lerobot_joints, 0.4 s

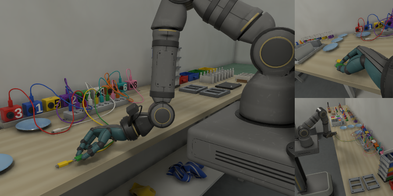R joints -15 50 15 130 -18 -62 59, 389 304 30, 2 87 -50, 100 -3 0, 2, tips 13 28 105, 14 49 106, 5 37 60. Torso joints 534. Base. Camera -90 646 326, 61 -75 -26, -77 -63 0
{"j1.pos": -14.6, "j2.pos": 50.4, "j3.pos": 15.5, "j4.pos": 130.2, "j5.pos": -17.5, "j6.pos": -62.1, "j7.pos": 58.6, "grip.pos": 3, "thumb_x.pos": 13.2, "thumb_y.pos": 28.1, "thumb_z.pos": 104.6, "index_x.pos": 13.7, "index_y.pos": 48.9, "index_z.pos": 105.7, "middle_x.pos": 5.5, "middle_y.pos": 37.0, "middle_z.pos": 59.8, "t1.pos": 534.3, "forward.pos": 0.0, "left.pos": 0.0, "turn_left.pos": 0.0}

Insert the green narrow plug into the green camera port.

{"j1.pos": -9.7, "j2.pos": 28.4, "j3.pos": 20.1, "j4.pos": 135.4, "j5.pos": -19.5, "j6.pos": -46.9, "j7.pos": 67.4, "grip.pos": 0, "thumb_x.pos": 13.2, "thumb_y.pos": 34.5, "thumb_z.pos": 102.6, "index_x.pos": 14.1, "index_y.pos": 43.5, "index_z.pos": 103.8, "middle_x.pos": 5.5, "middle_y.pos": 37.0, "middle_z.pos": 56.5, "t1.pos": 534.3, "forward.pos": 0.1, "left.pos": -0.1, "turn_left.pos": 0.0}
